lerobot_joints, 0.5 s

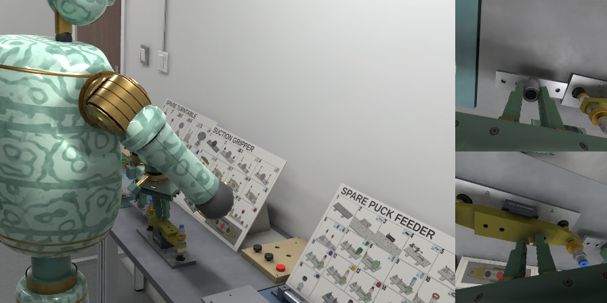R joints 46 19 -81 115 71 -117 106, 330 -12 95, 23 8 -97, -34 94 0, 16. L joints 76 39 -109 110 87 -80 -89, 371 163 70, 1 -1 -100, -18 -98 0, 23. Torso joints 408. Base. Camera -520 -1181 741, 65 70 -30, 75 -66 7
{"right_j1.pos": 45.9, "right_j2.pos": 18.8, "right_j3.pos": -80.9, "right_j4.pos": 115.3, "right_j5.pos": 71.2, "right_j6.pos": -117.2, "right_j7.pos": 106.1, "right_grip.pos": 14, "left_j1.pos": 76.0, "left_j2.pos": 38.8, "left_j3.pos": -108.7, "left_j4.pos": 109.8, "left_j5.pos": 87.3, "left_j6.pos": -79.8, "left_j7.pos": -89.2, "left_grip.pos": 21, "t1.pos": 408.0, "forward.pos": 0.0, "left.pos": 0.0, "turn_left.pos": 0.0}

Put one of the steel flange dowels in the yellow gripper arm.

{"right_j1.pos": 46.8, "right_j2.pos": 18.9, "right_j3.pos": -80.5, "right_j4.pos": 116.4, "right_j5.pos": 73.2, "right_j6.pos": -118.8, "right_j7.pos": 107.4, "right_grip.pos": 16, "left_j1.pos": 76.1, "left_j2.pos": 38.8, "left_j3.pos": -108.7, "left_j4.pos": 109.8, "left_j5.pos": 87.4, "left_j6.pos": -79.8, "left_j7.pos": -89.2, "left_grip.pos": 12, "t1.pos": 408.0, "forward.pos": 0.0, "left.pos": 0.0, "turn_left.pos": 0.0}
